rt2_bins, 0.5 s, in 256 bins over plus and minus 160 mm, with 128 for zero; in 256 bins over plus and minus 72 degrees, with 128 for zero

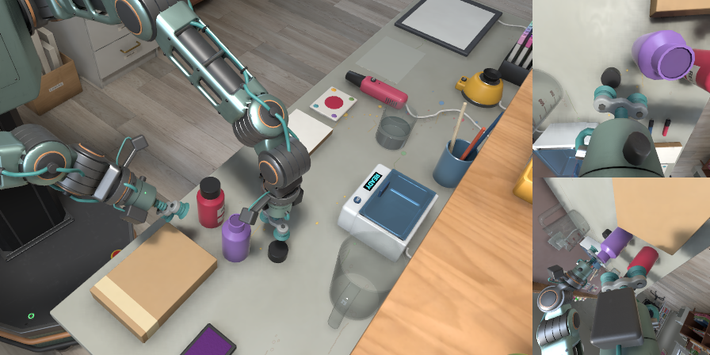R 574 158 128, 52 57 -64, -66 -22 -72, 40. L 700 297 85, 0 1 -100, -98 18 1, 40. Camera 996 -102 821, -41 49 -77, 71 70 7

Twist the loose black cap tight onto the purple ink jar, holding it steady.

0 128 128 128 128 128 128 0 126 129 95 128 128 128 0
